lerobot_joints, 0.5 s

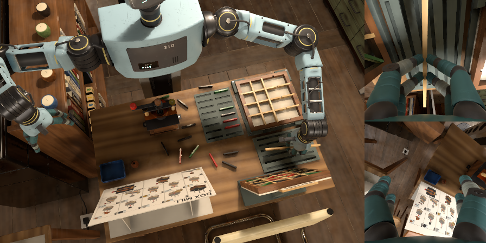R joints 97 102 -65 129 -70 115 91, 286 -394 353, 0 0 -100, -50 87 0, 112, tips 19 -66 131, 19 66 131, -19 66 131, -19 -66 131. L joints 59 72 -77 84 82 -72 2, 459 461 61, 1 0 -100, -99 16 -1, 0, tips 19 7 130, 19 -9 131, -19 -9 131, -19 7 130. Torso joints 749. Base. Camera 686 -37 1232, -35 6 -93, 23 97 -2
{"right_j1.pos": 96.8, "right_j2.pos": 102.1, "right_j3.pos": -65.1, "right_j4.pos": 128.7, "right_j5.pos": -70.1, "right_j6.pos": 115.0, "right_j7.pos": 91.0, "right_grip.pos": 100, "right_thumb_x.pos": 18.6, "right_thumb_y.pos": -65.9, "right_thumb_z.pos": 131.1, "right_index_x.pos": 18.6, "right_index_y.pos": 65.7, "right_index_z.pos": 131.2, "right_middle_x.pos": -18.6, "right_middle_y.pos": 65.7, "right_middle_z.pos": 131.2, "right_ring_x.pos": -18.6, "right_ring_y.pos": -65.7, "right_ring_z.pos": 131.2, "left_j1.pos": 58.7, "left_j2.pos": 72.5, "left_j3.pos": -76.7, "left_j4.pos": 83.6, "left_j5.pos": 82.3, "left_j6.pos": -72.1, "left_j7.pos": 2.0, "left_grip.pos": 0, "left_thumb_x.pos": 18.7, "left_thumb_y.pos": 7.2, "left_thumb_z.pos": 129.6, "left_index_x.pos": 18.6, "left_index_y.pos": -8.7, "left_index_z.pos": 130.5, "left_middle_x.pos": -18.6, "left_middle_y.pos": -8.5, "left_middle_z.pos": 130.9, "left_ring_x.pos": -18.6, "left_ring_y.pos": 7.5, "left_ring_z.pos": 130.1, "t1.pos": 749.1, "forward.pos": 0.0, "left.pos": 0.0, "turn_left.pos": 0.0}

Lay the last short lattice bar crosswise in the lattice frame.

{"right_j1.pos": 96.7, "right_j2.pos": 102.0, "right_j3.pos": -65.2, "right_j4.pos": 128.7, "right_j5.pos": -70.3, "right_j6.pos": 114.9, "right_j7.pos": 90.9, "right_grip.pos": 100, "right_thumb_x.pos": 18.6, "right_thumb_y.pos": -65.8, "right_thumb_z.pos": 131.2, "right_index_x.pos": 18.6, "right_index_y.pos": 65.7, "right_index_z.pos": 131.2, "right_middle_x.pos": -18.6, "right_middle_y.pos": 65.7, "right_middle_z.pos": 131.2, "right_ring_x.pos": -18.6, "right_ring_y.pos": -65.7, "right_ring_z.pos": 131.2, "left_j1.pos": 51.7, "left_j2.pos": 105.1, "left_j3.pos": -83.7, "left_j4.pos": 112.4, "left_j5.pos": 87.1, "left_j6.pos": -58.0, "left_j7.pos": -59.2, "left_grip.pos": 0, "left_thumb_x.pos": 18.7, "left_thumb_y.pos": -19.8, "left_thumb_z.pos": 111.6, "left_index_x.pos": 18.6, "left_index_y.pos": 31.7, "left_index_z.pos": 95.0, "left_middle_x.pos": -18.6, "left_middle_y.pos": 33.8, "left_middle_z.pos": 94.3, "left_ring_x.pos": -18.6, "left_ring_y.pos": -31.5, "left_ring_z.pos": 97.1, "t1.pos": 749.5, "forward.pos": -0.1, "left.pos": 0.1, "turn_left.pos": 0.0}
